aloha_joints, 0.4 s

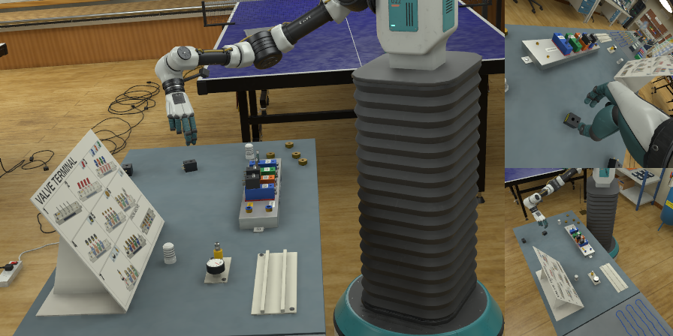R joints 25 54 68 83 -85 -66, 450 -530 103, 1 0 -100, 65 76 1, 42, tips 15 19 124, 24 75 125, 6 76 125, -10 40 66, -22 39 60. Torso joints 372. Base. Camera 2030 822 795, -76 -54 -36, -55 83 -9
[0.440, 0.951, 1.188, 1.454, -1.480, -1.158, 0.43, 0.015, 0.019, 0.124, 0.024, 0.075, 0.125, 0.006, 0.076, 0.125, -0.010, 0.040, 0.066, -0.022, 0.039, 0.060, 0.372, 0.000, 0.000, 0.000]

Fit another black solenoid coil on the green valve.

[0.473, 0.882, 1.068, 1.389, -1.461, -1.259, 0.44, 0.015, 0.018, 0.124, 0.024, 0.075, 0.125, 0.006, 0.076, 0.125, -0.010, 0.040, 0.066, -0.021, 0.040, 0.059, 0.372, 0.000, 0.000, 0.000]
